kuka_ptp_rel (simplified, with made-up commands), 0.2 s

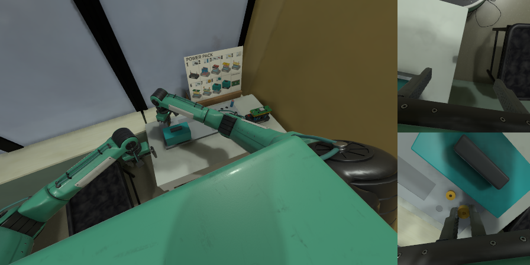R joints 49 10 -53 69 42 -97 -4, 658 -61 835, -1 -1 -100, -73 68 0, 19. L joints 43 34 -68 110 52 -96 67, 473 124 845, 0 0 -100, 0 100 0, 110. Torso joints 716. Base. Camera 121 -28 1494, 50 -23 -83, -41 -91 0

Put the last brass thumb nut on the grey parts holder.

R: PTP_REL {A1 -0.22, A2 -2.74, A3 -1.06, A4 -5.03, A5 -1.30, A6 3.45, A7 -1.10}
R: GRIP(0.3)
L: PTP_REL {A1 0.01, A2 -0.03, A3 -0.02, A4 0.04, A5 -0.03, A6 -0.04, A7 0.06}
